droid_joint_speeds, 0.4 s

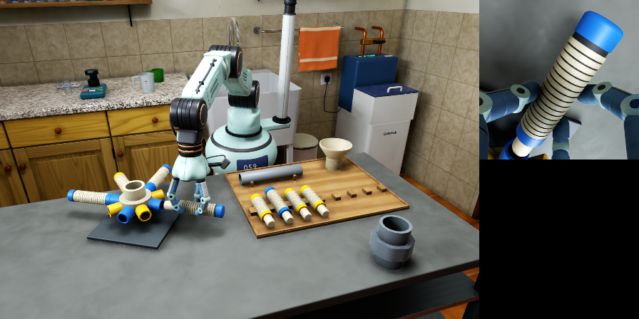R joints 32 49 53 3 67 1, 585 -361 79, 10 -7 -99, 83 -54 12, 39, tips 0 -29 146, 21 15 145, -22 15 145. Torso joints 311. Base. Camera 1357 -486 594, -85 29 -44, 33 94 -2

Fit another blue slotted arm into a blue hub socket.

[0.04, 0.00, 0.03, 0.01, -0.04, -0.04, 0.83, 0.000, 0.000, 0.000, 0.000, 0.000, 0.000, 0.000, 0.000, 0.000, 0.000, 0.000, 0.000, 0.000]
